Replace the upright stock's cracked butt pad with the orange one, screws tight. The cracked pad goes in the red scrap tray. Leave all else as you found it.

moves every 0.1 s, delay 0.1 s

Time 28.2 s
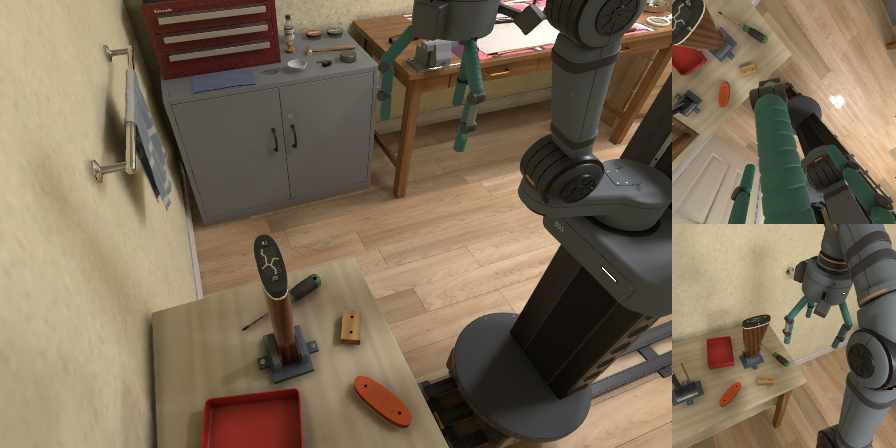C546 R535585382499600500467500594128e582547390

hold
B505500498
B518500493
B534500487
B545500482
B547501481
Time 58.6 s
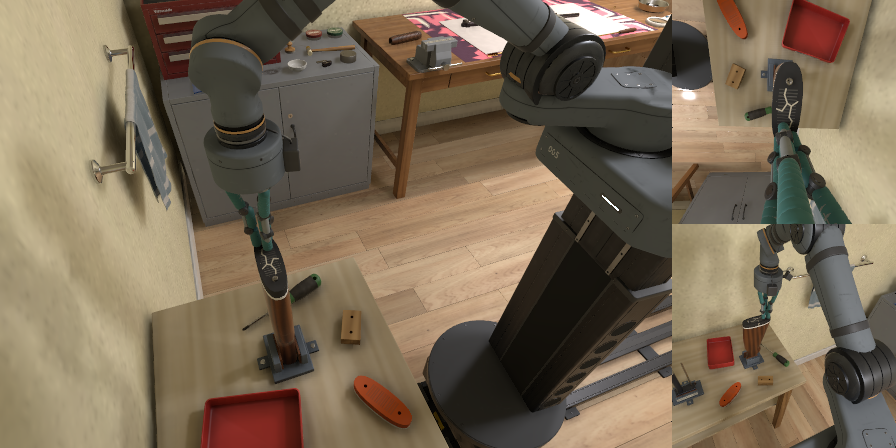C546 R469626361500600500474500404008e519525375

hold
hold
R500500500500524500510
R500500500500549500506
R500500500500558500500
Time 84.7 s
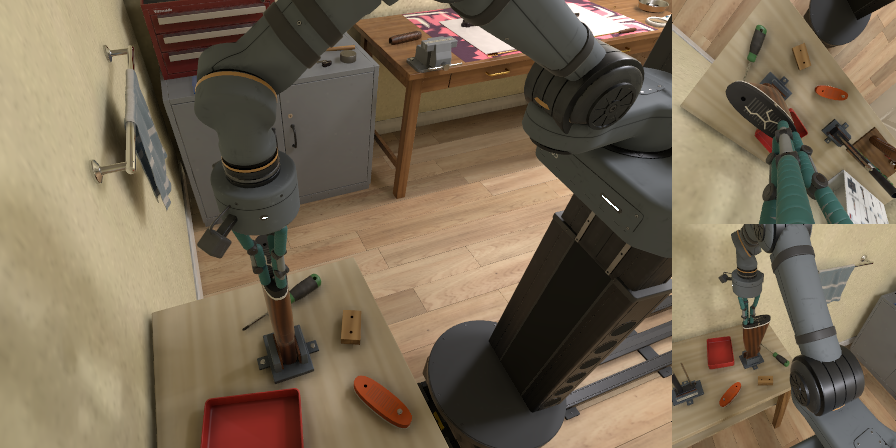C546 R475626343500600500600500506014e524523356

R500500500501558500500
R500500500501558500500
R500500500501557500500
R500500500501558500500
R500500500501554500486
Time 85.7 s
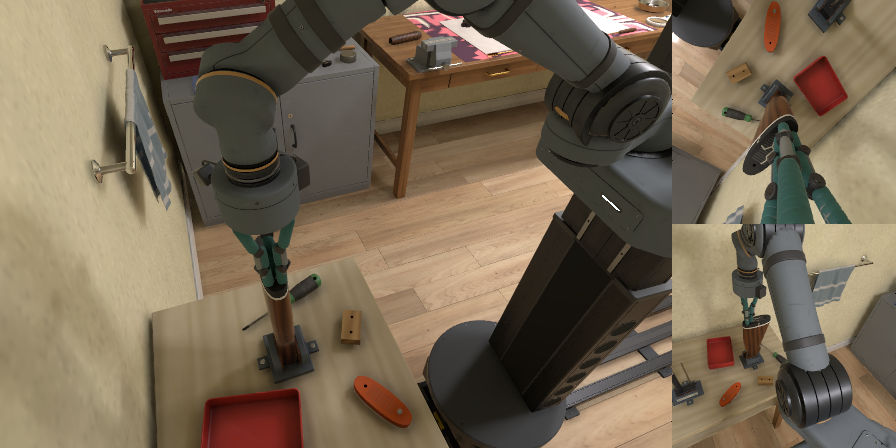C546 R475626343500600500538500408008e525524353

R500501499499442500500
R500501499499442500500
R500501499499442500500
R500501499499442500500
R500501499499442500500
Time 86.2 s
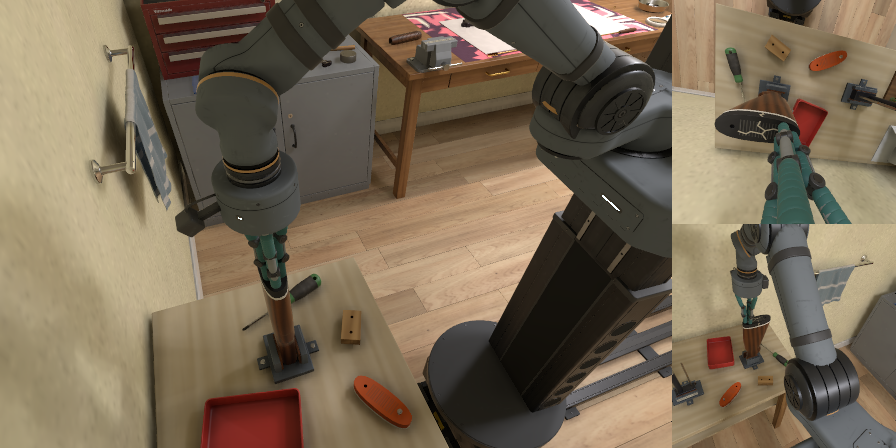C546 R475626343500600500600500491008e524523355

R500501499499443499500
R500501499499443499500
R500501499499442500500
R500501499499442500500
R500501499499442500500
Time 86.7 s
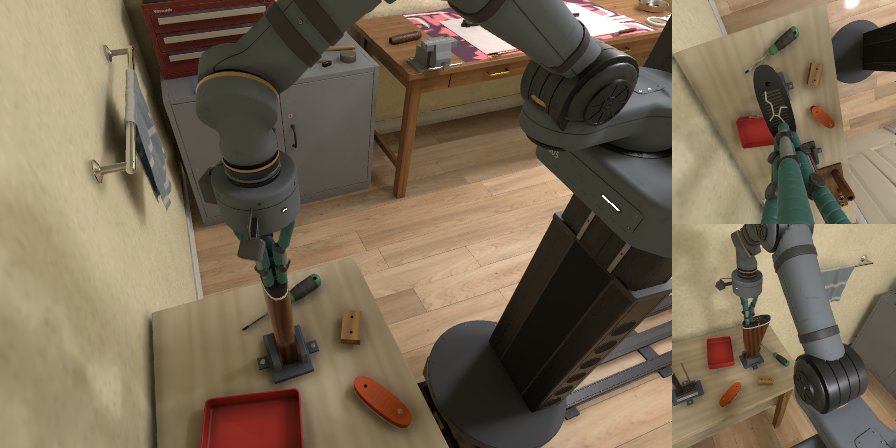C546 R475626343500600500554500584008e523522358

R500501499499442499500
R500501499500442499500
R500501499500442500500
R500501499499442500500
R500501499499442499500
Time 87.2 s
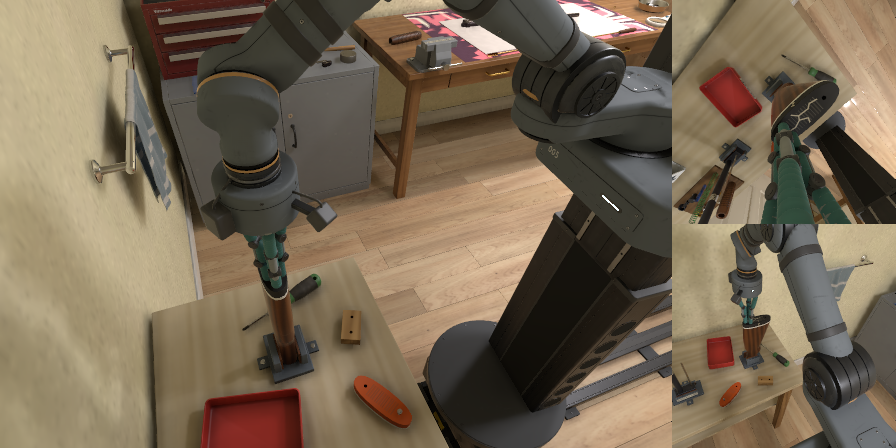C546 R475626343500600500450499587008e523523360

R500501499499443499500
R500501499499443500500
R500501499500442500500
R500501499500442500500
R500501499500442499500
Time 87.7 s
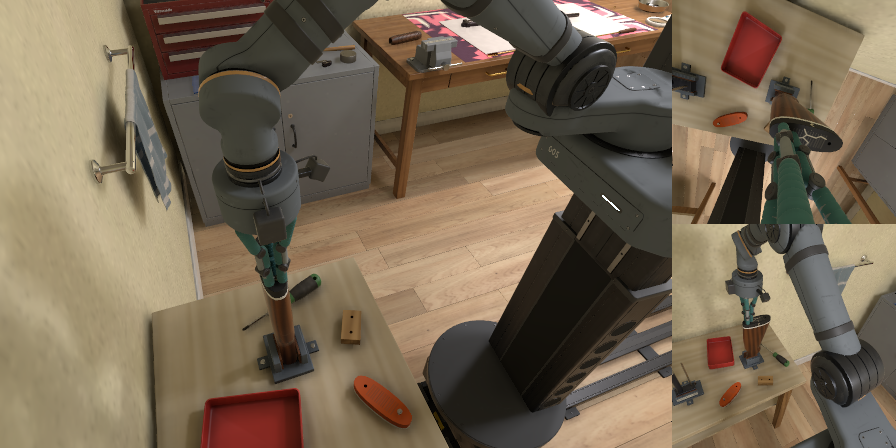C546 R475626343500600500400500497008e522523362

R500501499499442499500
R500501499499442500500
R500501499499442500500
R500501499500442500500
R500501499500446500500
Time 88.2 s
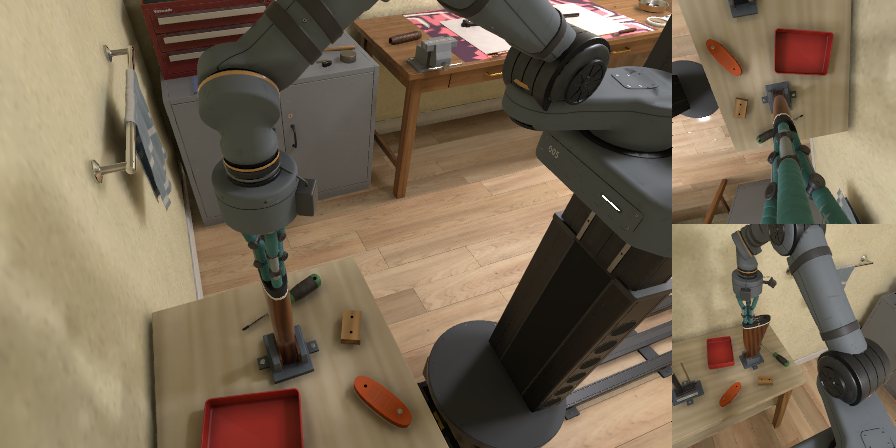C546 R475626343500600500457500410008e522525364

R500501499500466500500
hold
hold
hold
R500500499500525500510
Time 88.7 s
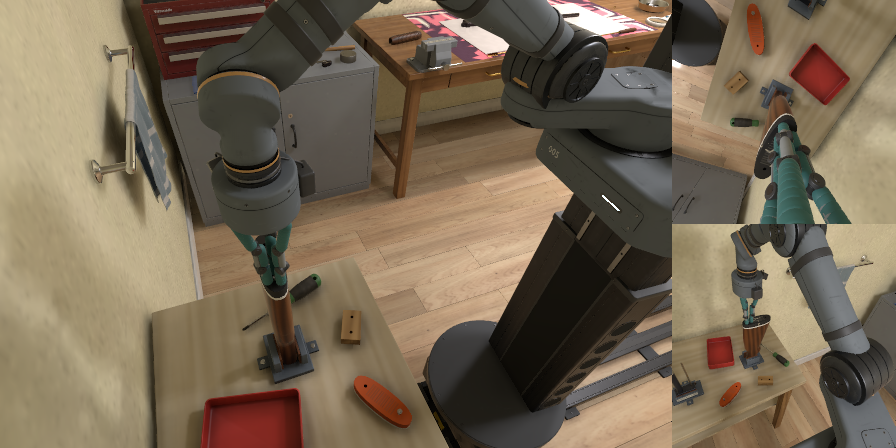C546 R475626343500600500496500400008e522525364

R500500499500549500506
R500500499500558500500
R500500500500558500500
R500500501501558500500
R499500501501558500500
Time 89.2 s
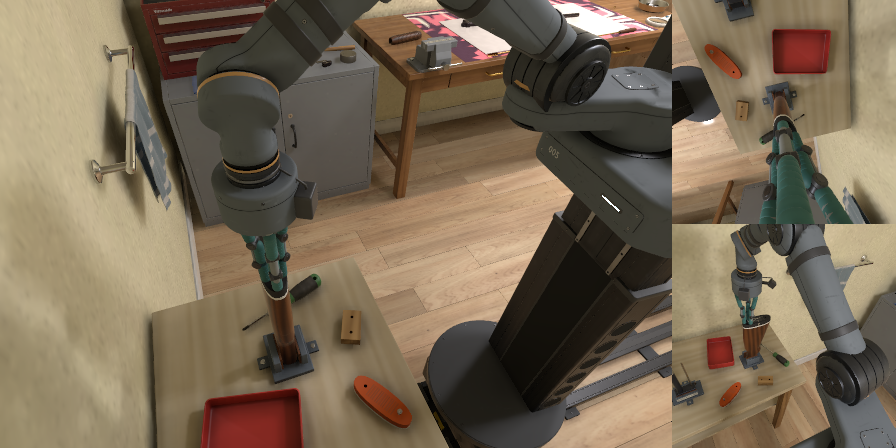C546 R475626342500600500419500441014e522524363

R500500500501558500500
R500500500501558500500
R500500500500558501500
R500500500500558501500
R500500500501558500500
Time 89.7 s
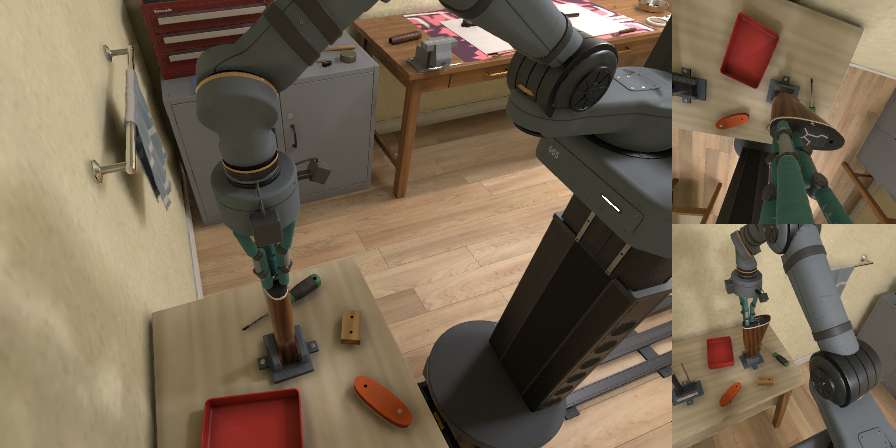C546 R475626343500600500410500544014e523523361

R500500500501558500500
R500500500500558500500
R500500500500558500500
R500500500501558500500
R500500500501558500500
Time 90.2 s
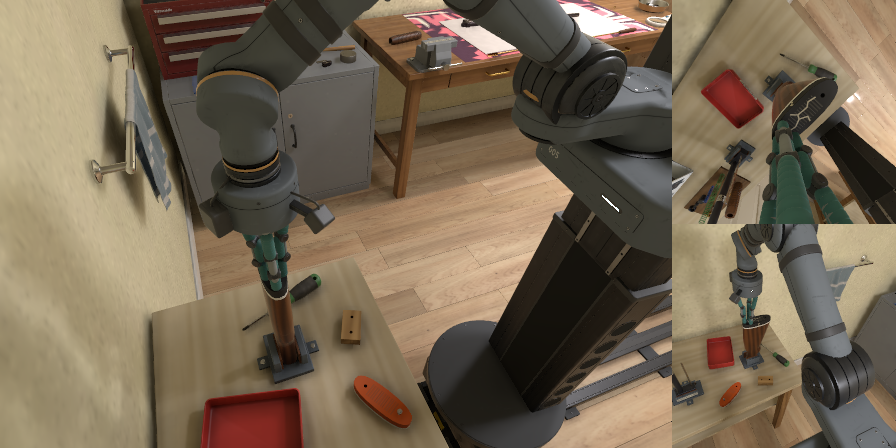C546 R475626343500600500498500600014e523523359

R500500499501558500500
R500500500501558501500
R500500500501558501500
R500500500500558500500
R500500500500558500500
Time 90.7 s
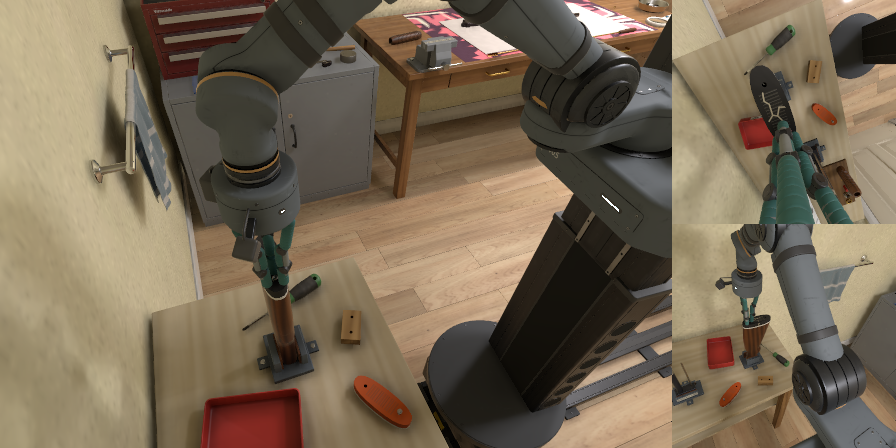C546 R475626343500600500588500548014e524523356

R500500500501558500500
R500500500501558500500e501500498
R500500500501558500500
R500500500501558500500
R500500500501558500500
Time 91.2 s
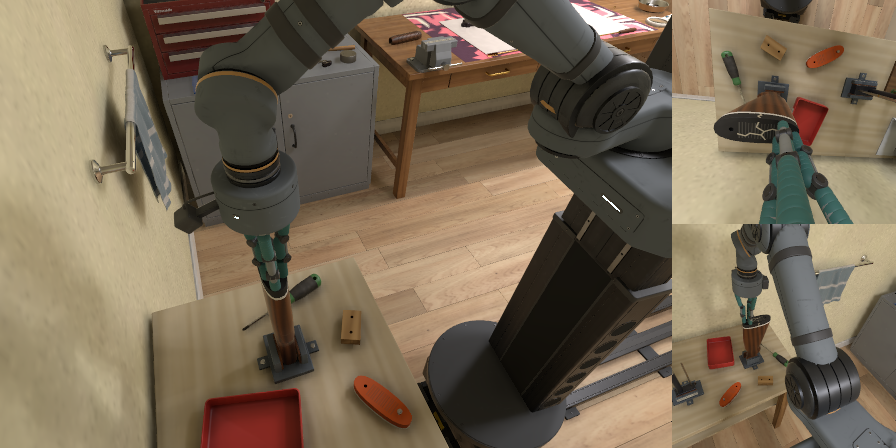C546 R475626343500600500583499444014e524523355

R500500499501558500500
R500500500501554500486
R500500500501532500500
R500501500500506500500
R500501499500476500500
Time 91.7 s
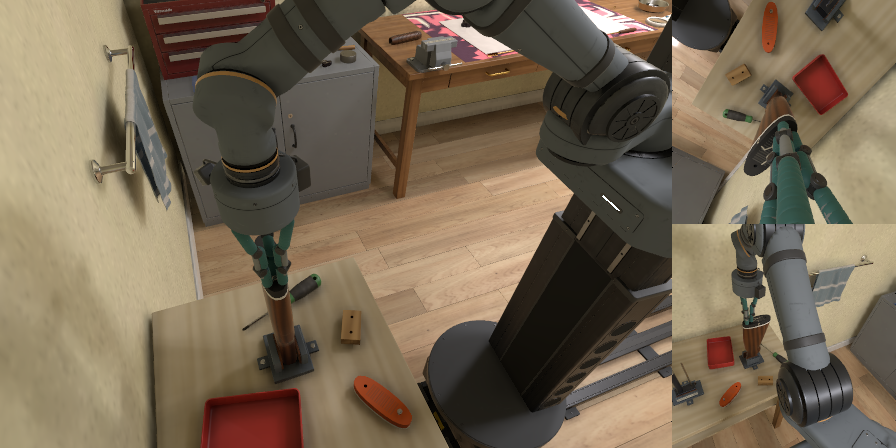C546 R475626343501600500515500401009e525524353

R500501499500453500500
R500501499499444500500
R500501499499442500500
R500501499499442500500
R500501499499442500500
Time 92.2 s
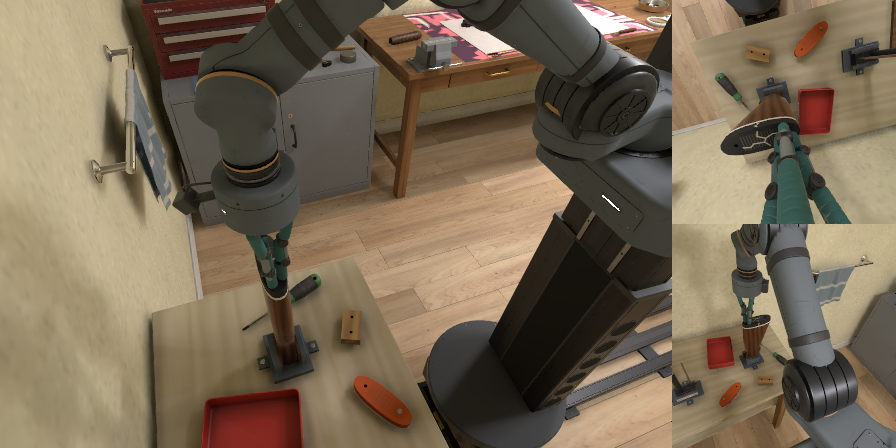C546 R475626343500600501587500450008e524523355

R500501499499442500500
R500501499499442500500
R500501499499442499500
R500501499499442499500
R500501499499442499500
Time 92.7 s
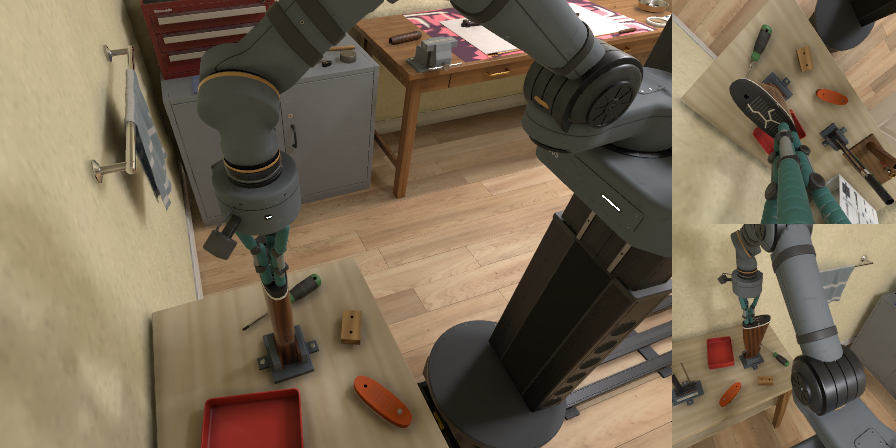C546 R475626343500600500584500553008e523523357

R500501499499442500500
R500501499499442500500
R500501499499443499500
R500501499499443499500
R500501499499442500500
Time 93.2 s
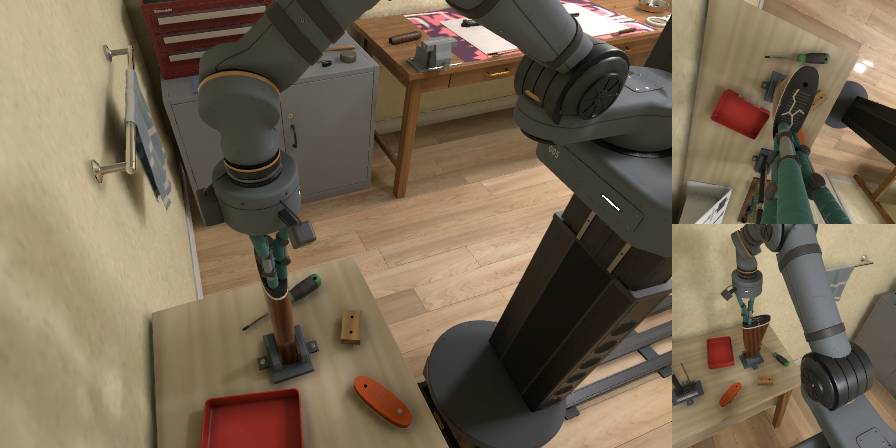C546 R475626343500600500492500600008e523523360

R500501499499442500500
R500501499500442499500
R500501499500442499500
R500501499499442500500
R500501499499442500500
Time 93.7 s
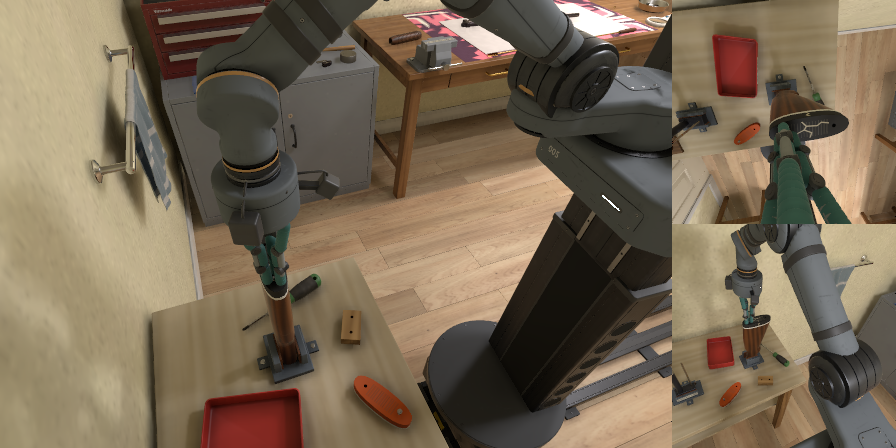C546 R475626343500600500408500539008e522523362

R500501499500442500500
R500501499500442500500
R500501499500442499500
R500501499500443499500
R500501499499443500500
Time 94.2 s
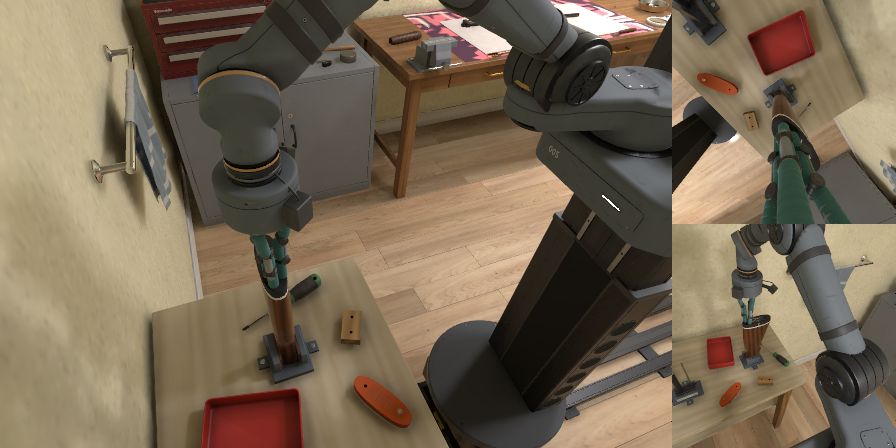C546 R475626343500600500423500437008e522524363

R500501499499442500500
R500501499499446500500
R500501499500466500500
hold
R500501499500498500500
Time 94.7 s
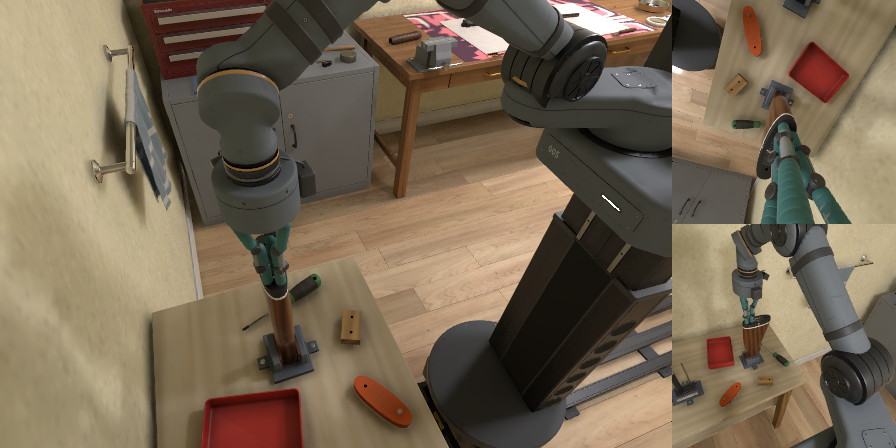C546 R475626343500600500496500400008e522525364

hold
hold
R500501499500525500510
R500500499500549500506
R500500499500558500500
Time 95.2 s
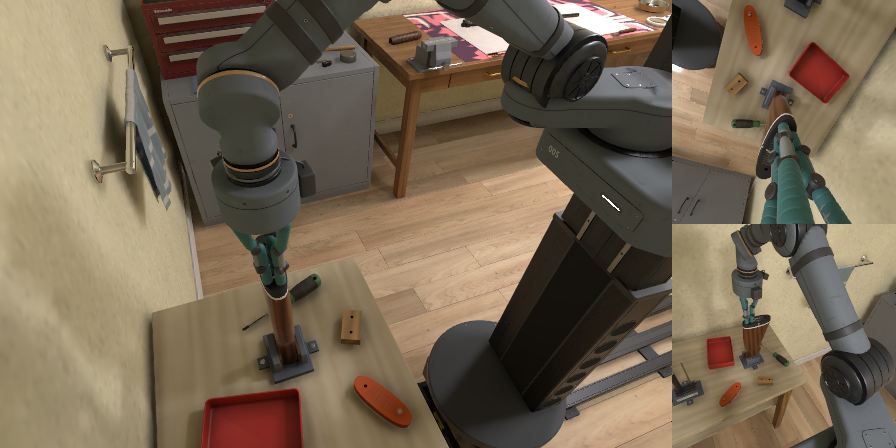C546 R475625343500600500473500404010e522524364

R500501500501559500500
R500500501501559500500
R499500501500558500500
R499500500500558500500
R500500500501558500500
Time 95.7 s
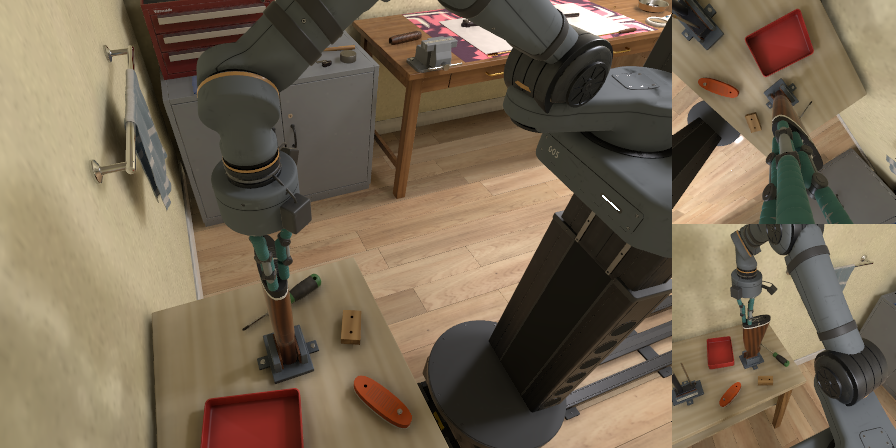C546 R475626343500600500402500480014e522524362

R500500500501558500500
R500500500501558500500
R500499500501558500500
R500499500501558501500
R500500500501558501500
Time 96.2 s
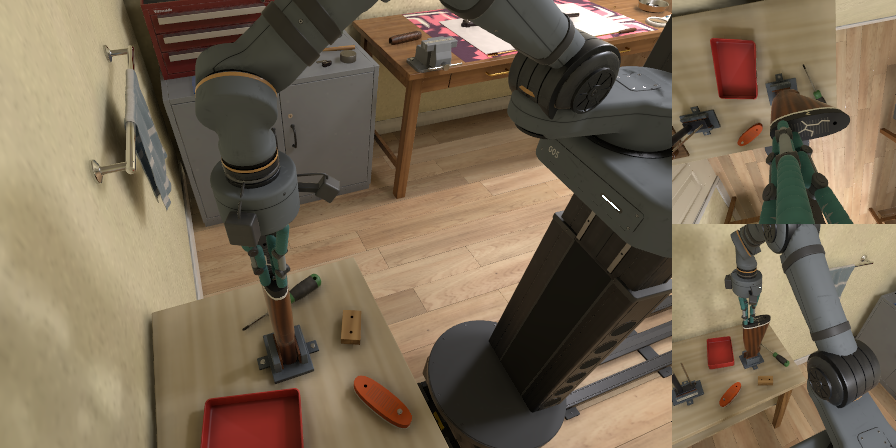C546 R475626343501600500437500578014e523523360

R500501500500558500500
R500501500500558500500
R500500500501558500500
R500500500501558500500
R500500500501558501500
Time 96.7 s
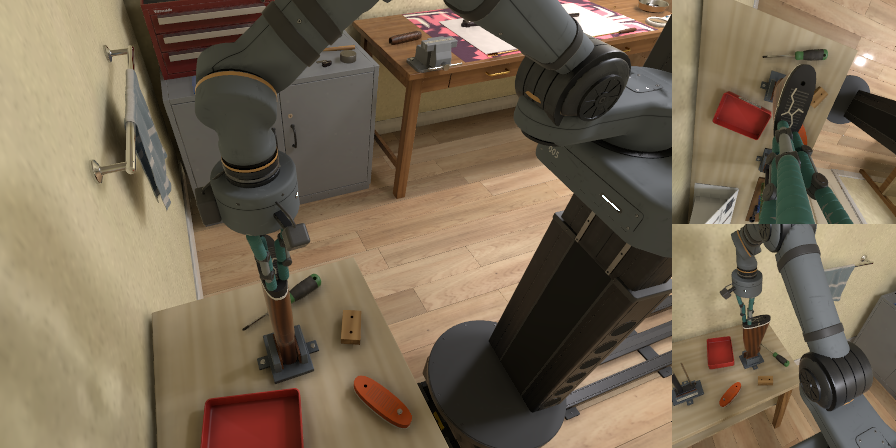C546 R475626343501600500540500592014e523523358

R500500500501558501500
R501500500500558500500
R500500500500558500500
R500500500501558500500
R500500500501558500500
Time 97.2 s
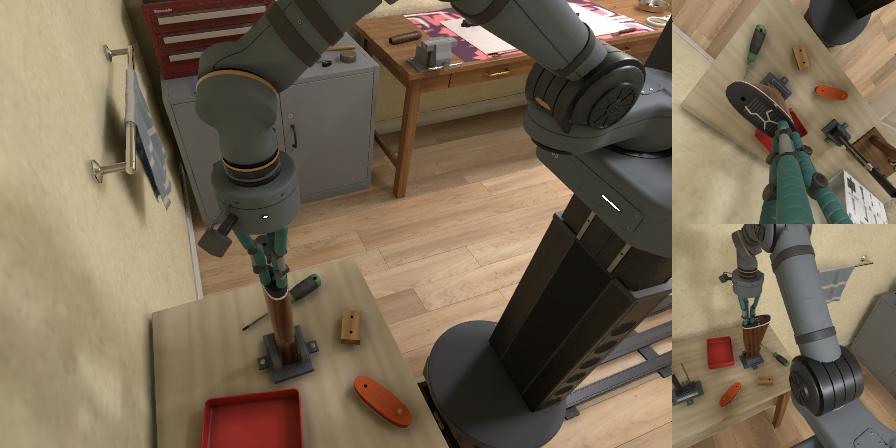C546 R475626343500600499600500506014e524523356

R500500500501558500500
R500500500501558500500
R500500500501558500500
R500500500501558500500
R500500499501554500486
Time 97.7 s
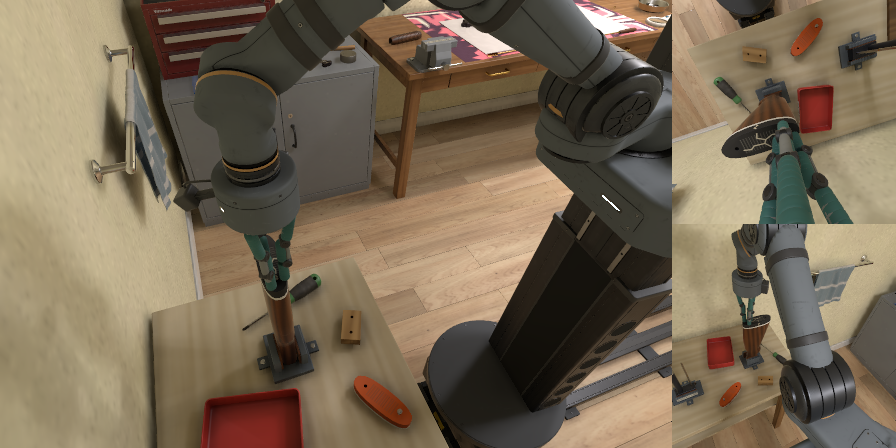C546 R475626343501600500552499414014e525524353

R500500499501533500500
R500501500501506500500
R500501500500476500500
R500500499499453500500
R500500499499443500500
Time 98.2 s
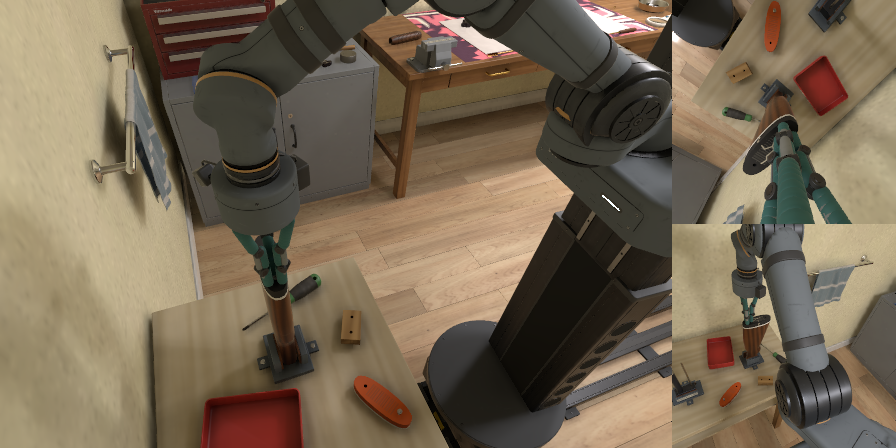C546 R475626343500600500538500408008e525524353

R500500499499442500500
R500500499499442500500
R500500499499442500500
R500500499499442500500
R500500499499442500500
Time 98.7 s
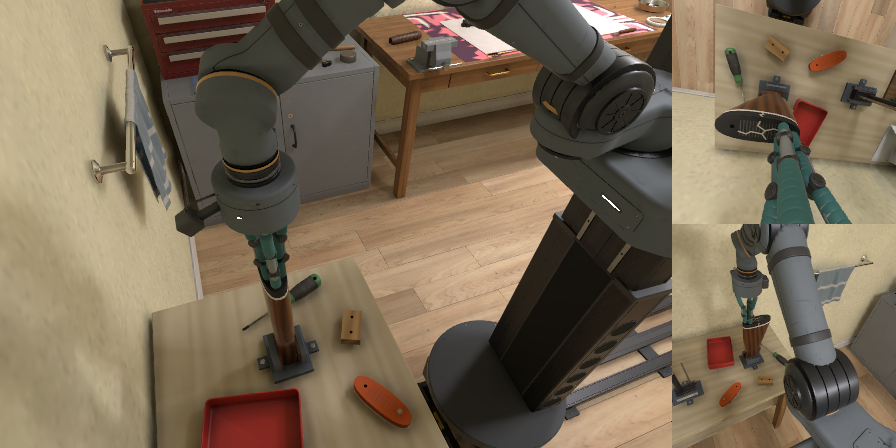C546 R475626343500600500600500491008e524523355

R500500499499442500500
R500500499499442500500
R500500499499443500500
R500500499499443499500
R500500499500442499500
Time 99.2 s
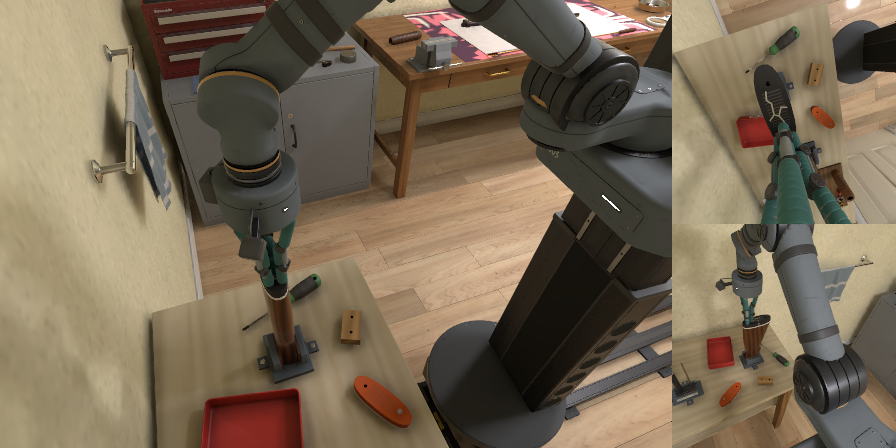C546 R475626343500600500554500584008e523523358

R500500499499442500500
R500500499499442500500
R500500499499442500500
R500500499499442500500
R500500499499442500500
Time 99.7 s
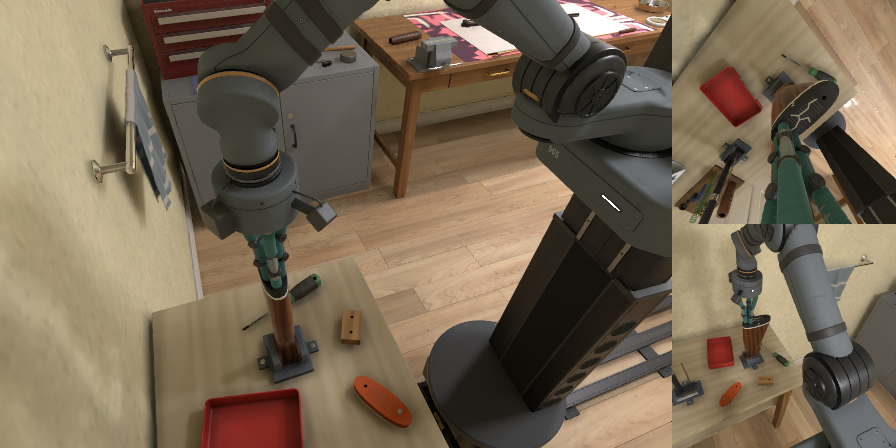C546 R475626343500600500451500587008e523523360

R500500499500442500500
R500500499500442500500
R500500499499442499500
R500500499499442499500
R500500499499443500500
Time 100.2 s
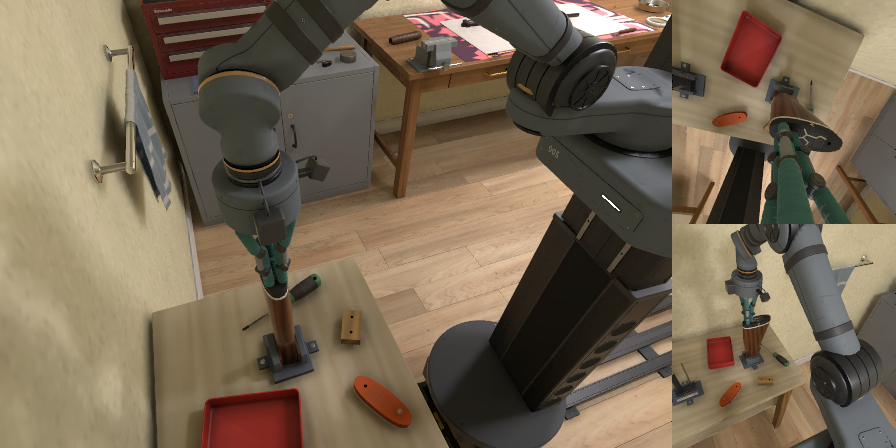C546 R475626343501600500400501497008e522524362

R500500499499443500500
R500500499500442500500
R500500499500442500500
R500500499499442500500
R500500499499446500500
